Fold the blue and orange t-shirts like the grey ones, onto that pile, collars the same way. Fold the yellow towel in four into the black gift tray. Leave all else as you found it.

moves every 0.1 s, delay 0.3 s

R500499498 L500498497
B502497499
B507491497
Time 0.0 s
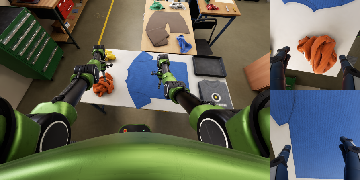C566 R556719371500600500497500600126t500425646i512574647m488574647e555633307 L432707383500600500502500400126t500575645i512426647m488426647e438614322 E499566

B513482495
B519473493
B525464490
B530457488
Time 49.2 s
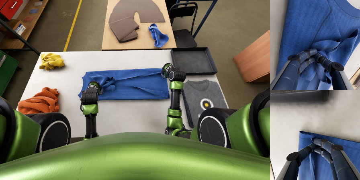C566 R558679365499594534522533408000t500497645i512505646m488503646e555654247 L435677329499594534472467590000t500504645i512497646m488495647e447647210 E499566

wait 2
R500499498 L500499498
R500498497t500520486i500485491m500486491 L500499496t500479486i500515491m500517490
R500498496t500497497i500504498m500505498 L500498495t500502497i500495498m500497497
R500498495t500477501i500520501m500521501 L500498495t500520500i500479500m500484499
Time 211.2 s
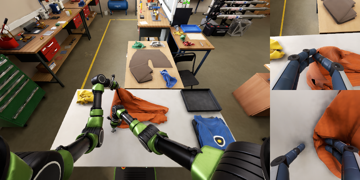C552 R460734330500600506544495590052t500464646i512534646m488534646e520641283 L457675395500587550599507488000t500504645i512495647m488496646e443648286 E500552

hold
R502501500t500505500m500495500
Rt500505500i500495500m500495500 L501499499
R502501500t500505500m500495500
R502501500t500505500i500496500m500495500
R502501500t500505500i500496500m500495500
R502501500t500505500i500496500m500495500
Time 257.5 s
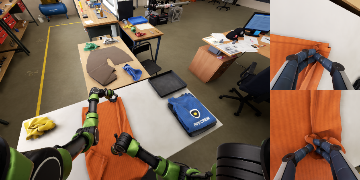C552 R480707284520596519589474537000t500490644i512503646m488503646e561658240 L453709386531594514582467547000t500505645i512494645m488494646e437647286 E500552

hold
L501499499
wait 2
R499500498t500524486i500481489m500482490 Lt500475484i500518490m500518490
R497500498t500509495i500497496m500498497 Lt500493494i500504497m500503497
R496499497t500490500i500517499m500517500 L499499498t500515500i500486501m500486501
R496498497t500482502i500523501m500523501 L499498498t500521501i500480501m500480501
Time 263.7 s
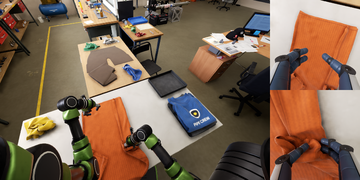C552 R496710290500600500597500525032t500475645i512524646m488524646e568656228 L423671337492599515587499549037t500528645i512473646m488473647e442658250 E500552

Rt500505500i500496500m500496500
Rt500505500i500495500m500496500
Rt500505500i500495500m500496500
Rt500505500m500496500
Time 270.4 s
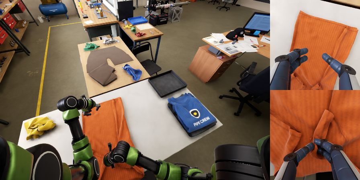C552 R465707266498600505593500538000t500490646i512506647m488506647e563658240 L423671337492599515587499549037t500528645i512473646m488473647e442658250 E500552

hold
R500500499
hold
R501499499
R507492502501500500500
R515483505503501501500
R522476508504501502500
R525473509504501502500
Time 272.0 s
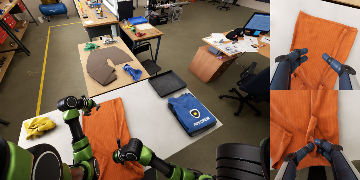C552 R481692273493599514594502535000t500490646i512506647m488506647e577655231 L423671337492599516587499549037t500528645i512473646m488473647e442658250 E500552

R535489514504502502500
R535490514504502502500
R535490514504502502500
R535491514504502502500
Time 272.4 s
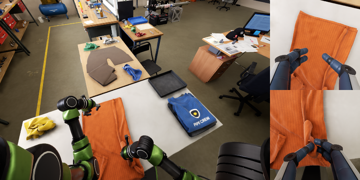C552 R491688277491598518594502534000t500490646i512506647m488506647e582652225 L423671337492599516587499549037t500528645i512473646m488473647e442658250 E500552

R532492513504502502500
R528493511504502502500
R511497504502501500500
R491503496500500498500
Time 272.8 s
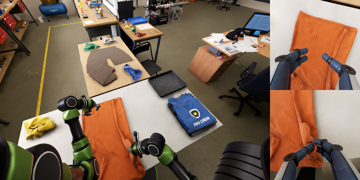C552 R502684282489597522595504532000t500490646i512506647m488506647e583649213 L423671337492598516587499549037t500528645i512473646m488473647e442658250 E500552

R475508489497498497500 L500500499
R468510486496498497500
R466511484496498497500
R466512484495498498500
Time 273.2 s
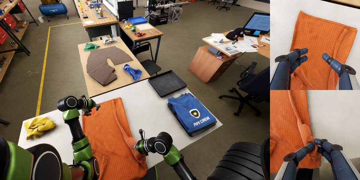C552 R508683285488596525595503530000t500490646i512506647m488506647e581647208 L423671337492598516587499549037t500528645i512473646m488473647e442658250 E500552

R467515484495497498500
R469518485494497497500
R471522486494497497500
R473525488494498497500
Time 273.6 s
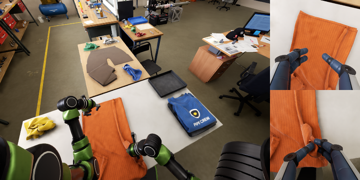C552 R497687280492598520595501533000t500490646i512506647m488506647e583651220 L423671337492598515587499549037t500528645i512473646m488473647e442658250 E500552

R474527488494498498500
R476528489494498498500
R477529489494498498500
R478529490494498498500
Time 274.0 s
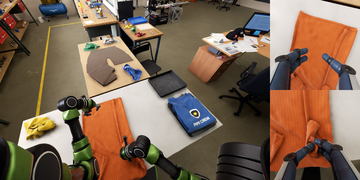C552 R487694275495599514594500535000t500490646i512506647m488506647e578654229 L423671337492598516587499549037t500528645i512473646m488473647e442658250 E500552

R484522491
R491513494
hold
R500501499500500500500
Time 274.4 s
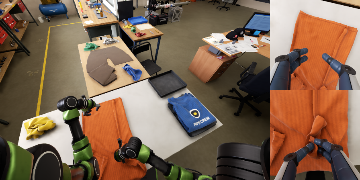C552 R479704272497600507593500537000t500490646i512506647m488506647e572656234 L423671337492598515587499549037t500528645i512473646m488473647e442658250 E500552

hold
hold
R499499498t500530482i500476487m500477487 L499500498
R497499497t500516490i500490493m500490493 L498500497499500500500
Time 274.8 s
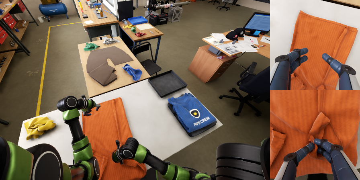C552 R476707271498600505592500538000t500490646i512506647m488506647e571656235 L423671337492599516587499549037t500528645i512473646m488473647e442658250 E500552

R496499497t500494498i500510499m500510499 L497500496
R496500497t500483500i500520500m500519500 L498500495499501499500
R496500497t500480501i500522500m500521500 L499500494499500499500
R496499497t500486501i500515500m500514500 L499501493499500499500
Rt500495500i500506500m500505500 L500501493
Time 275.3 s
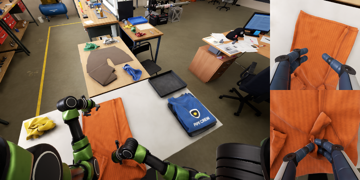C552 R476707270498600505592500538001t500490644i512507646m488508646e570657236 L423672336492599515587499549037t500528645i512473646m488473647e442658250 E500552

R497499498i500501500 L500501493499500500500
R498499498 L501501493499500500500
R499498499i500499500 L502501493
R500494499501500500500 L503501492499502500500
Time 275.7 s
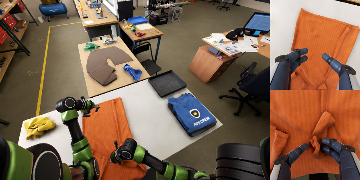C552 R474707270498600505592500538038t500472645i512527646m488527646e570657236 L422672334494599514587499549037t500528645i512473646m488473647e442658249 E500552

R500488500502500501500 L504501491499503500500
R499481501 L505501489499505500500
R499476503503500501500 L506502488500505500500
R498473504503500501500 L506502487500505501500
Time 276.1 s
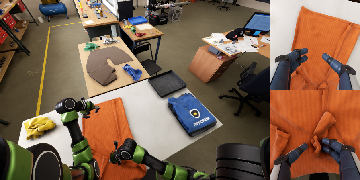C552 R474706269498600505593500538038t500472645i512527646m488527646e569657237 L423673332494599513587499549037t500528645i512473646m488473647e443658248 E500552

R498474504503500501500 L506502486500505501500
R499477507502502502500 L507502486499505501500
R501480510502504502500 L507503486499505500500
R504482515502506502500 L508503486500505501500
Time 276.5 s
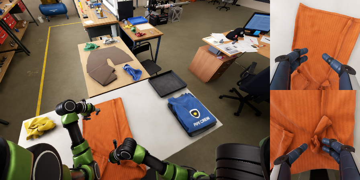C552 R473699270497600508592500538038t500472645i512527646m488527646e569657237 L424673329494599512590500544037t500528645i512473646m488473647e444658245 E500552

R507483519502506501500 L509503486500505501500
R510484525502506501500 L510504485500505501500
R513485530502506501500 L511504486500505500500
R516486535502507502500 L512504485499505500500
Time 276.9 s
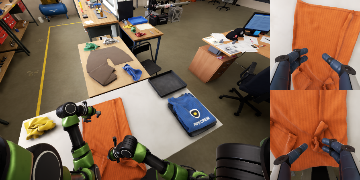C552 R473692274495599510594501535037t500472645i512527646m488527646e568657237 L426674325494599512592501539037t500528645i512473646m488473647e446658241 E500552

R518487539502507502500 L513504486499505500500
R520488544502507502500 L514505485499505501500
R522490547502506501500 L515505485500505501500
R524491551502506501500 L515505484500505501500
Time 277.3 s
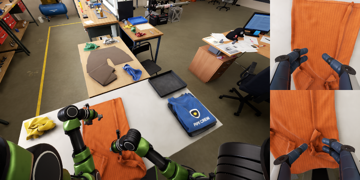C552 R477687283494599512596502528037t500472645i512527646m488527646e566657236 L430676320494599513594501533037t500528645i512473646m488473647e448658236 E500552

R524492550502506501500 L514505485500505500500
R518494537 L511504489
R510497520501503500500 L506502494
hold
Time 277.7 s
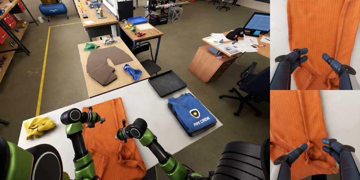C552 R485683301493599515598504520037t500472645i512527646m488527646e561658237 L435678315494599512596503527037t500528645i512473646m488473647e450657229 E500552

hold
hold
hold
B500500502
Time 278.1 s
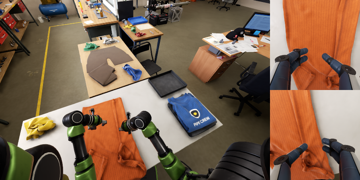C552 R488683308493599515598505517037t500472645i512527646m488527646e559658238 L437679313494599512597503525037t500528645i512473646m488473647e451656227 E500552

B500500510
B500500520
B500500531
B500501540
B500501549
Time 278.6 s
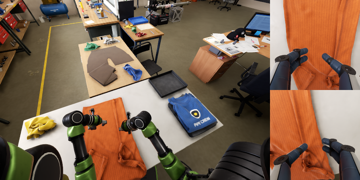C552 R488683309493599516599504517037t500472645i512527646m488527646e559658238 L437679313494599512597502525037t500528645i512473646m488473647e451656227 E500552

B499500558
B499500565
B500501570
B500501574
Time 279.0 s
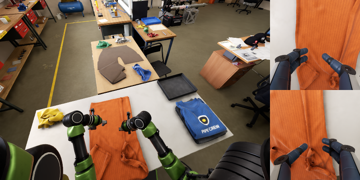C552 R488683308493599516599504517037t500472645i512527646m488527646e559658240 L437679313494599512597502525037t500528645i512473646m488473647e451656226 E500552

B500501578
B499501579
B499501579
B500500577
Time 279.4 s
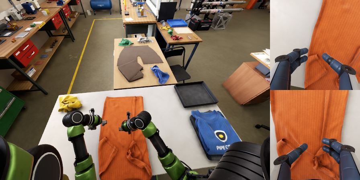C552 R488682309493599516599504517037t500472645i512527646m488527646e559658238 L437679313494599512597502525037t500528645i512473646m488473647e451656227 E500552

B500500574
B499501570
B499501564
B500500557
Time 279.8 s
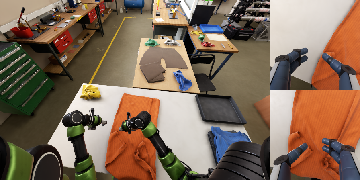C552 R488682309493599516599504517037t500472645i512527646m488527646e559658238 L437679313495599512597502525037t500528645i512473646m488473647e451656227 E500552

B500500549
B500501540
B500501530
B500500519
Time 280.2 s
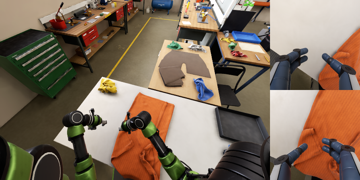C552 R488683309493599516599504517037t500472645i512527646m488527646e559658238 L437679313495599512597502525037t500528645i512473646m488473647e451656227 E500552

B500500509
hold
hold
R513500515499507500500 L517505495500506499500
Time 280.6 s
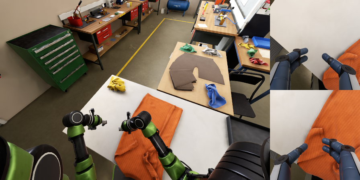C552 R488683309493599516599504517037t500472645i512527646m488527646e559658238 L437679313495599512597502525037t500528645i512473646m488473647e451656227 E500552

R525500531498514499500 L532511490499512499500
R535501544497519498500 L543515486499516498500
R538502549497520498500 L544516485499517498500
R537503551497521498500 L541515485499517497500
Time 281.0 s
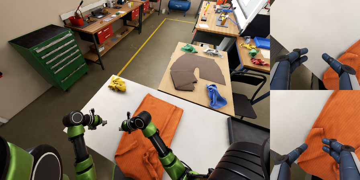C552 R489683309493599516599504515037t500472645i512527646m488527646e559658238 L438679313495599512597502524037t500528645i512473646m488473647e451656226 E500552

R536505552497521498500 L537515485499517497500
R533505553497520498500 L533515485499517497500
R532505554497520498500 L529515485499517498500
R531505555498517498500 L525514486499515498500
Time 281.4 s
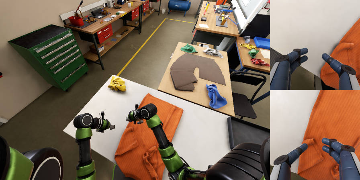C552 R501683325498599513600503493037t500472645i512527646m488527646e555658244 L452684308499599512600501505037t500528645i512473646m488473647e448655220 E500552

R529507556498515499500 L522514487499512499500
R528509556498511500500 L519514487498508499500
R527511556498509501500 L516513485498505500500
R526514555498507501500 L513513483498504500500
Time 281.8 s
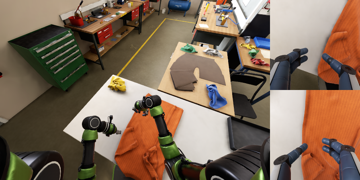C552 R512685343502600508596500470037t500472645i512527646m488527646e552657255 L462689304503599510599499486037t500528645i512473646m488473647e445654216 E500552

R525516555499506501500 L510512481499503501500
R524518554499506501500 L507511480499503501500
R523520554499505501500 L505511478
R522521554499505501500 L503511478499503500500
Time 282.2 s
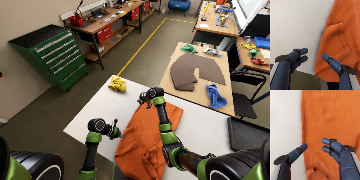C552 R521689362502600505591500459037t500472645i512527646m488527646e550654269 L468694299504600508598498478037t500528645i512473646m488473647e442653213 E500552

R521522555499505501500 L501511477499503500500
R520523555499505501500 L499510478499503501500
R519523552499505501500 L497510478499502501500
R513516536 L497507485
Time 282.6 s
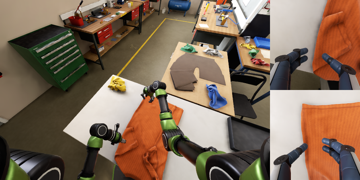C552 R528696380501600502589500454037t500472645i512527646m488527646e551648285 L470698292503600506597499475037t500528645i512473646m488473647e440651208 E500552

R507508519 L498503491499501500500
hold
hold
hold
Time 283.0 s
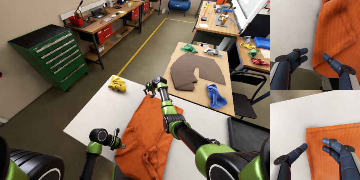C552 R535704397500600500586500449037t500472645i512527646m488527646e553637302 L469701285502600505596499473037t500528645i512473646m488473647e438648202 E500552

hold
hold
hold
R499499499 L500501499
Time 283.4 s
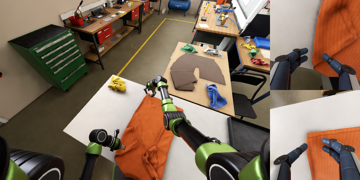C552 R535704399500600500586500449037t500472645i512527646m488527646e553636304 L469702285502600505596499472037t500528645i512473646m488473647e439648202 E500552

hold
hold
hold
R497505501 L500508497499500501500
R495512503500499500500 L500517494498501501500
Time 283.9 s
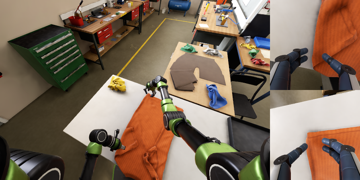C552 R535704399500600500586500449037t500472645i512527646m488527646e553636304 L469702285502600505596499472037t500528645i512473646m488473647e439648202 E500552

R494518505500498500500 L500524491497501502500
R494518505500497500500 L500524491496501502500
R496513503 L500518493
hold
hold
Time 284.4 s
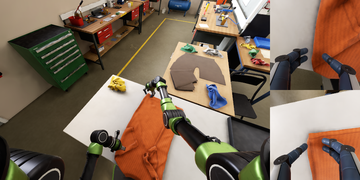C552 R533708400500600500586500450037t500472645i512527646m488527646e552633306 L469706283501600503596500472037t500528645i512473646m488473647e438648202 E500552

hold
hold
hold
R500500499
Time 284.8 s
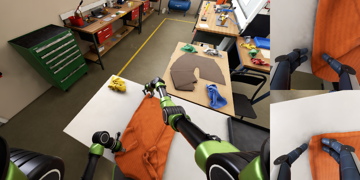C552 R532711401500600500587500451037t500472645i512527646m488527646e552631309 L469711282500600500596500471037t500527645i512473646m488473647e437648202 E500552

R500502499 L500501499
R500503499 L500502499
R500503499 L500503499
R500503499 L500503499
R500504499 L500503499
R500503499
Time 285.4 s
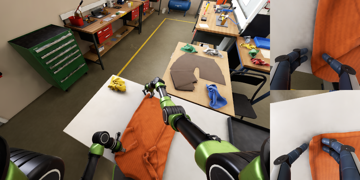C552 R532712401500600500587500451037t500472645i512527646m488527646e552630309 L469711282500600500596500471037t500527645i512473646m488473647e437648202 E500552

Ri500500501
Rm500500501 Lt500501501
L500502499
Lt500502501
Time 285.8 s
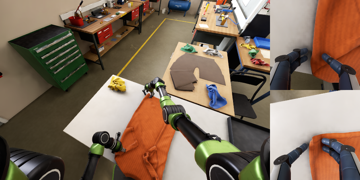C552 R532712402500600500587500451037t500472645i512526646m488526646e552630311 L469712282500600500596500471037t500527645i512473646m488473647e438648202 E500552

hold
L500502499500501501500
Ri500501501
Rt500504500i500496500m500496500 Lt500497501i500504500m500504500
R501502498i500495500m500495500 Lt500496500m500505500
R502502497t500504500m500495500 L501502499t500495500i500504500m500505500
R502502497t500504500i500495500m500495500 L501502498t500495500i500504500m500505500
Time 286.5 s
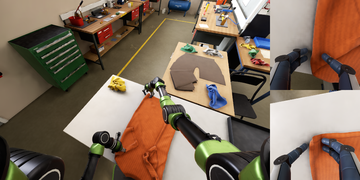C552 R532712402501600500587499451037t500472645i512526646m488526647e552629311 L469712282501600500596499471036t500526645i512473646m488473647e438648203 E500552

R503502497t500504500i500496500m500496500 L501502498t500495500i500504500m500505500
R503503497t500504500i500496500m500496500 L501502498t500496500i500504500m500505500
R503503497t500504500i500496500m500496500 L502502498t500496500i500504500m500505500
R502502497t500504500m500496500 L502502498t500496500i500504500m500505500
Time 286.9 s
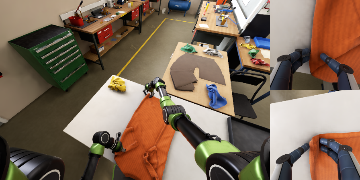C552 R533712401501600500587500451026t500477645i512521646m488521646e552630310 L470711282501600500596499471026t500522645i512478646m488479647e437648203 E500552

R502502497t500504500i500497501m500496501 L502503498t500496500i500504500m500505500
R502502497t500504500i500497501 L501502498t500496500i500504500m500505500
R503503497t500504501i500497501m500496501 L501502498t500497501i500504500m500505500
R503503497t500504500i500496500m500495500 L501502498t500497501i500504500m500505500
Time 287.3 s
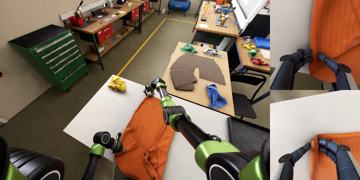C552 R534712401500600500587500451017t500482645i512517646m488517646e552631310 L471712282500600500596500471016t500517645i512483646m488485647e436648203 E500552

R503503497t500505500i500496500m500495500 L501503498t500497501i500505500m500505500
Rt500506499i500496500m500495500 L501503498t500496500i500505500m500505500
Rt500506500i500497501 Lt500496500i500505500m500505500
R500502498t500506500i500497501m500496501 Lt500501500i500505500m500506499
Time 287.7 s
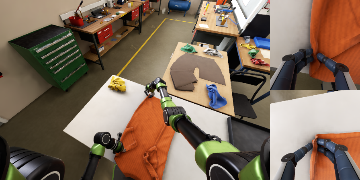C552 R535712400500600500587500451008t500486646i512512646m488512646e553631309 L471711281500600500596500471007t500513645i512487646m488491647e435648203 E500552

Rt500504499i500496500m500496500 Li500505500m500507499
Rt500501499i500495500m500495500 L499502499i500506500
Ri500497500m500499500 Li500506500
Rt500515493i500491496m500491496 Li500506499
